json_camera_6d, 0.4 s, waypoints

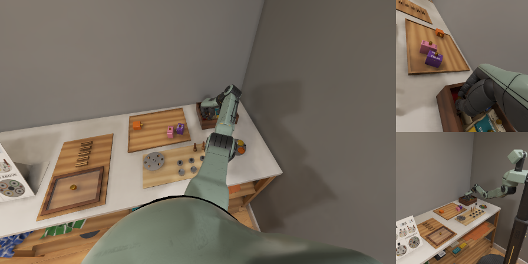R 57 -97 984, -3 62 79, -82 -47 34, 0, tips 19 41 148, 22 67 150, 8 53 80, -13 44 75. Base. Head -19 52. Camera 786, 0 -62 -78
{"arm": {"position": [0.057, -0.097, 0.984], "rotation": [-0.574, 0.633, -0.519, -0.818, -0.465, 0.338], "gripper": 0.000, "thumb": [0.019, 0.041, 0.148], "index": [0.022, 0.067, 0.150], "middle": [0.008, 0.053, 0.080], "ring": [-0.013, 0.044, 0.075]}, "base": [0.000, 0.000, 0.000], "head": [-0.333, 0.899]}

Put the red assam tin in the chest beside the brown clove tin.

{"arm": {"position": [0.057, -0.099, 0.980], "rotation": [-0.574, 0.633, -0.519, -0.818, -0.465, 0.338], "gripper": 0.002, "thumb": [0.019, 0.039, 0.148], "index": [0.022, 0.068, 0.150], "middle": [0.008, 0.053, 0.080], "ring": [-0.013, 0.045, 0.075]}, "base": [0.000, 0.000, 0.000], "head": [-0.333, 0.899]}
